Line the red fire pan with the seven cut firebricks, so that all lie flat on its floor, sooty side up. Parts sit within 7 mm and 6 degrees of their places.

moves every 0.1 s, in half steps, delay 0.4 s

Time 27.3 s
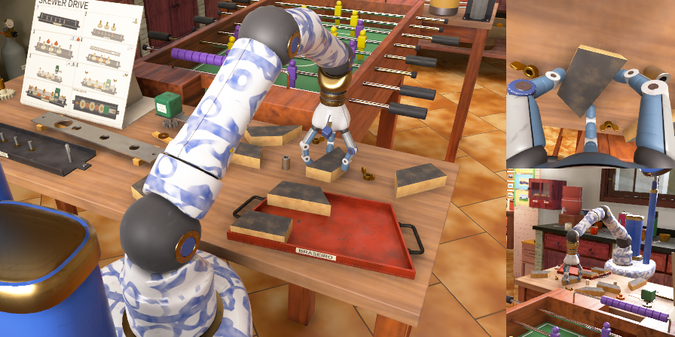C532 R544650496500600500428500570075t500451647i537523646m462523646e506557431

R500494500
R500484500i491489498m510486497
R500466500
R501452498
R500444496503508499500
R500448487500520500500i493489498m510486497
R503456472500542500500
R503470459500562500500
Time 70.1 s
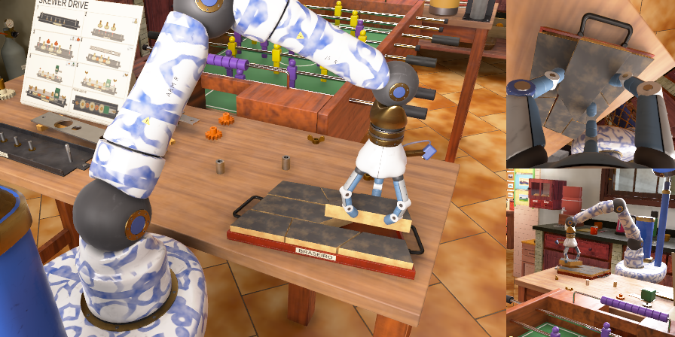C532 R557638430499600500468499405068t500450646i531520645m468521646e483543429

R495508497501498498500
R499508497
R498510499
R500514500
R500514500i498488498m506486497
R498510499
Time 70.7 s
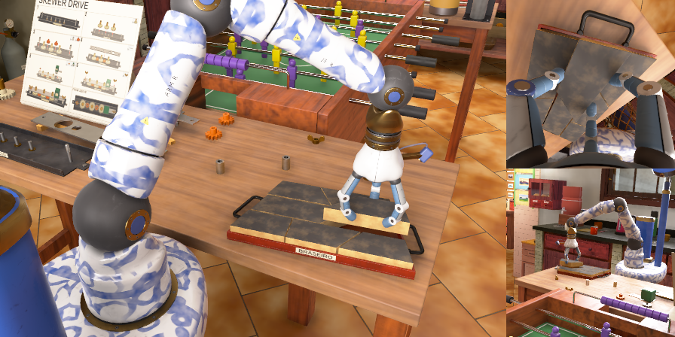C532 R556640430501600500469501405068t500450646i531520646m467521646e482543428

R495508502
R494504504
R494500504
R495498502
R496498500
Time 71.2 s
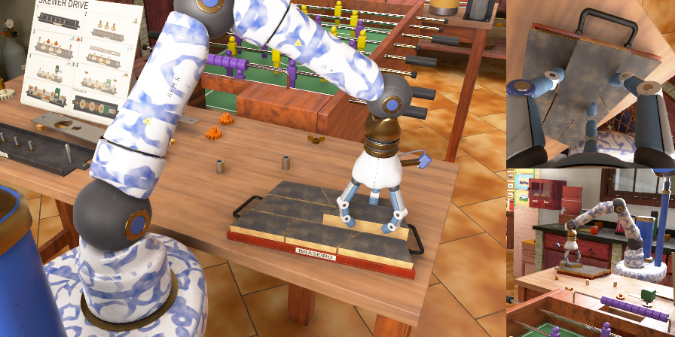C532 R556644429501600500469501405068t500450646i531520646m467521646e483544429

hold
hold
R500500500
R500502500
R500504500
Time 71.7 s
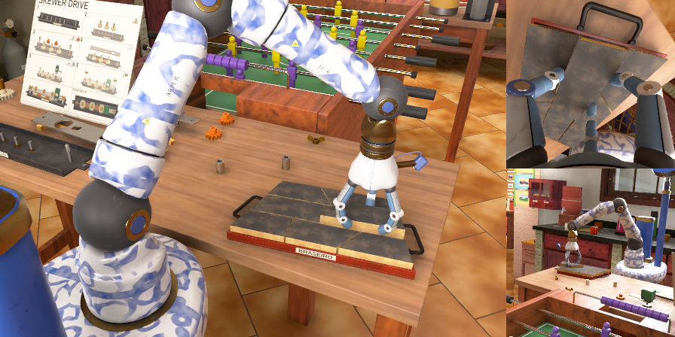C532 R554644430501600500469501405068t500450646i531520646m467521646e482543429

hold
R500500500
hold
hold
R498502499t500510499i498495499m504494499
Rt500501500i499500500m501500500
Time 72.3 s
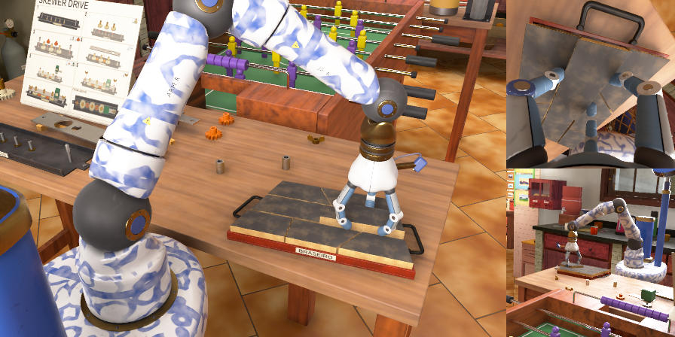C532 R555645430501600500469501405068t500450646i531520646m467521646e482544430

Rt500499500i501500500m499500500
Rt500499500i502500500m498500500
Rt500499500i503501500m497500500
Rt500498500i503501500m497501500
R500500500t500492500i513507500m488506500
R500498500i514507501m487507501
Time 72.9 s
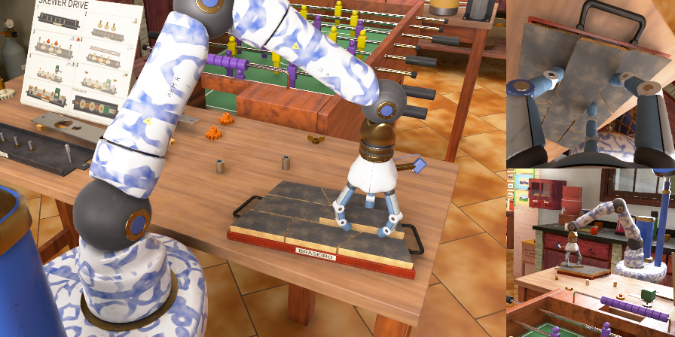C532 R554646430501600500469501405071t500447647i532521646m467522646e482544430

R500492500t500497500m489505500
R500484500t500501500i506502500
R501472498t500503500
R502462496t500503500m499500500
R505456489
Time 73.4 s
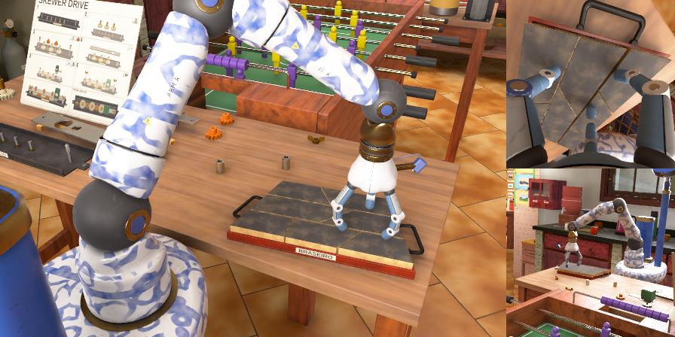C532 R554645430501600500469501405094t500440647i545527647m455527647e482544429

R509450478
R513434471499500502500
R514422467
R513424466499500502500
R513438466
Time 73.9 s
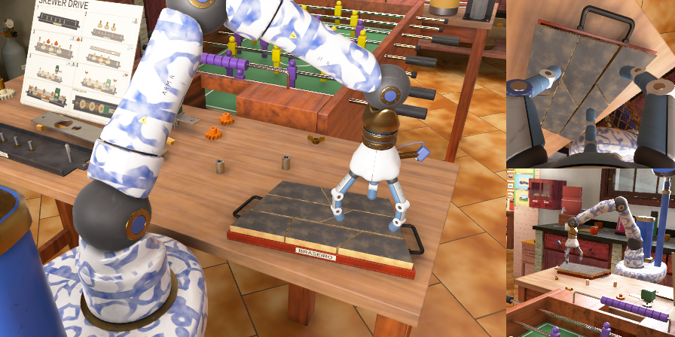C532 R555636428501600501469501405096t500443647i548528646m452528646e480540426

R511464474499500502500
R507486486
R503498495
hold
hold
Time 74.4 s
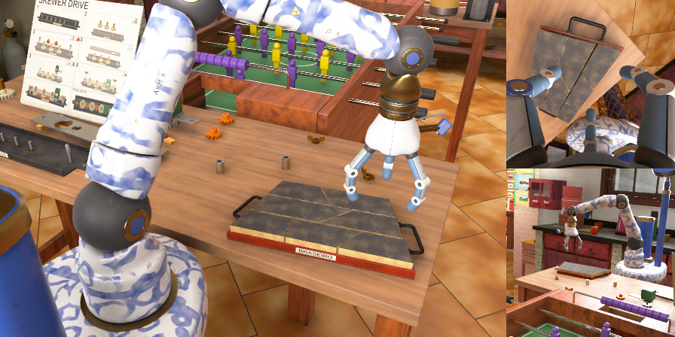C532 R558619420501600500469500405096t500444647i549528646m452528646e479537420

hold
hold
hold
hold
hold
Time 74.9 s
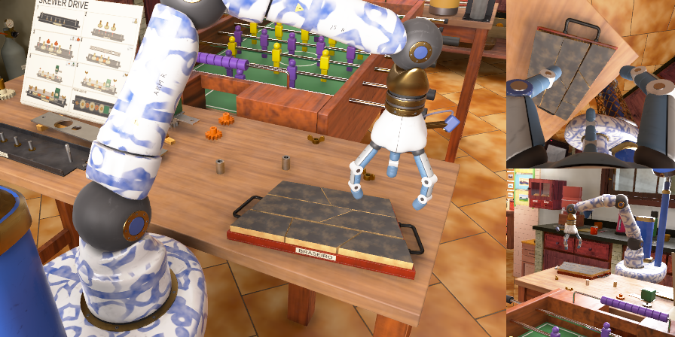C532 R559618418500600500469500405096t500444647i549528646m452528646e480537420

hold
hold
hold
hold
hold
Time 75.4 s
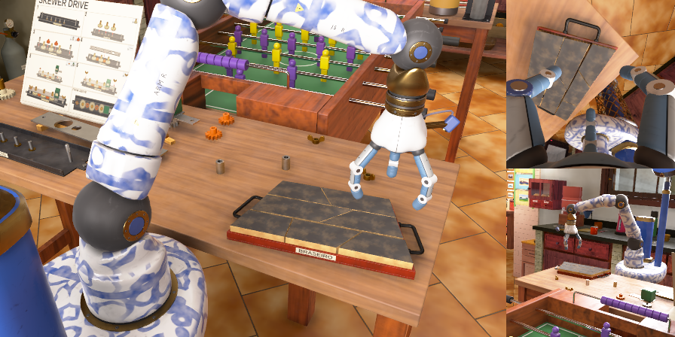C532 R559618418500600500469500405096t500444647i549528646m452528646e480538420

done
